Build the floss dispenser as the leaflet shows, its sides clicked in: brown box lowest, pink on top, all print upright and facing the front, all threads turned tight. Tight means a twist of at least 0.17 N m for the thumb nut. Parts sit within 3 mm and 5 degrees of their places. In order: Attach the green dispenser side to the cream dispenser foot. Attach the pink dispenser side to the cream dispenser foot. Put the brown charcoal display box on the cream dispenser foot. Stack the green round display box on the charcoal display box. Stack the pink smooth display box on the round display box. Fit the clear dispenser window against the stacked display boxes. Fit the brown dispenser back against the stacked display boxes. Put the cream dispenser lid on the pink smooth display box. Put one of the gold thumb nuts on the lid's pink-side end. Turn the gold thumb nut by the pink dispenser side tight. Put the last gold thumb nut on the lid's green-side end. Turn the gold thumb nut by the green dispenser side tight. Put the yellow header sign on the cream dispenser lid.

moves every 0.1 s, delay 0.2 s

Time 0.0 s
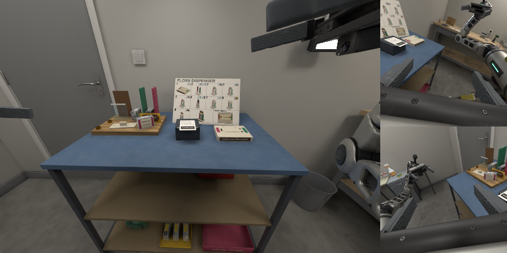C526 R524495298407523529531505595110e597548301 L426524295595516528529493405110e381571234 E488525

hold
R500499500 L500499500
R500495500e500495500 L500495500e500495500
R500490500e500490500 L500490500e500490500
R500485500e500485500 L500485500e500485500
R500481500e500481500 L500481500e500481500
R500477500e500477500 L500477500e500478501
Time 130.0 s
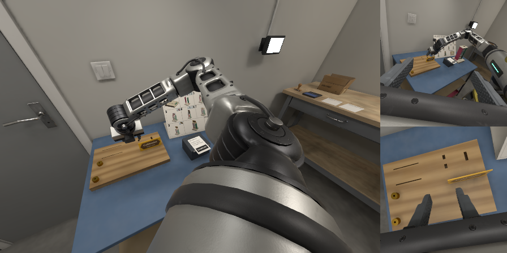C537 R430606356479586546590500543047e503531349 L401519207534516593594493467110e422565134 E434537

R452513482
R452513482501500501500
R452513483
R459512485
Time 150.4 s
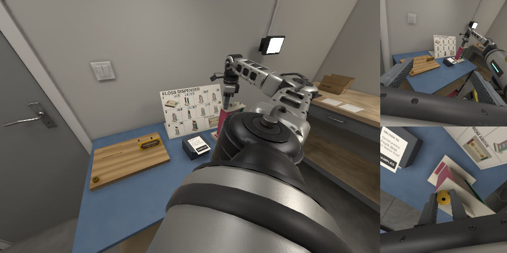C537 R550585399500600500534500594024e574539331 L401519207534516593594493467110e423566134 E434537

R500500500500556500500
R500499500500555500500
R500499500500555500500e500503499
R500499500500556500500
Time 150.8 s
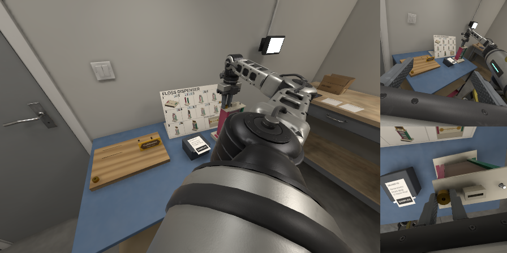C537 R550584399500600500596500528024e574540331 L401519207534516593594493467110e422566134 E434537

R500499500500556499500
R500499500500556499500e499502500
R500499500500556500500
R500499500500556500500
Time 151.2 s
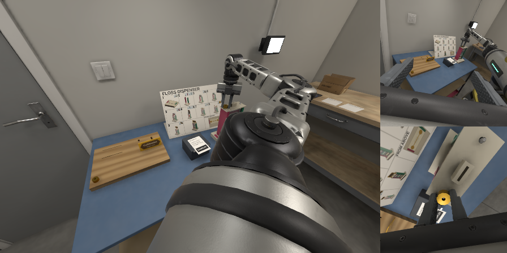C537 R550585399500600500585500448024e574541332 L401519207534516593594493467110e422566134 E434537

R500499500501555499500e500501500
R500499500501555500500
R500499500500556500500e499504500
R500499500500556500500
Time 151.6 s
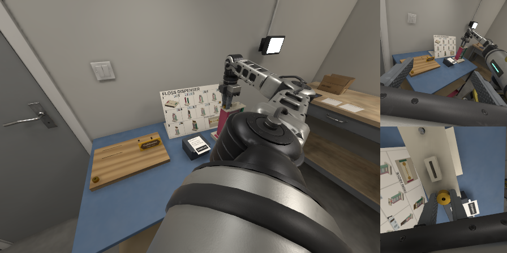C537 R550585399500600500519500402024e574541331 L401519207534516593594493467110e423566134 E434537

R500499500500556500500
R500499500500556500500e499504500
R500499500500552500510
R500499500500532500500
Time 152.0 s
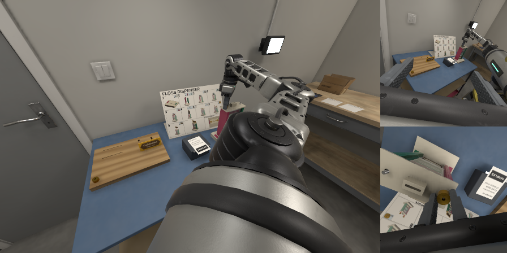C537 R550585399500600500448500415024e573542332 L401519207534516593594493467110e423566134 E434537

R500499500500512500500
hold
R500500500500496500500
R500500500500476500500
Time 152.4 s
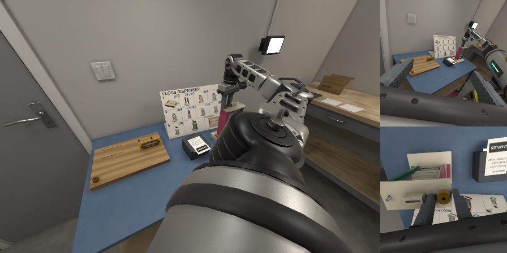C537 R550584399500600500419500442034e573543332 L401519207534516593594493467110e423566134 E434537

R500500500500456500500e501498499
R500500500500446500500
R500500500500444500500e500500500
R500500500500444500500
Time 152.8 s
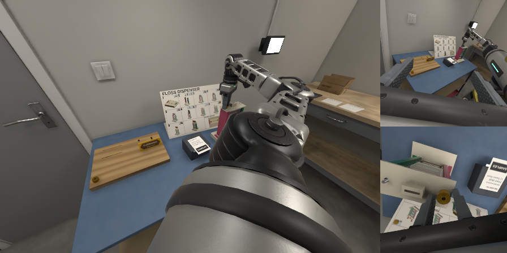C537 R550584399500600500461500408034e573542332 L401519207534516593594493467110e422565134 E434537

R500501500500445500500
R500501500500445500500e500498501
R500500500500444500500
R500500500500444500500e500500500
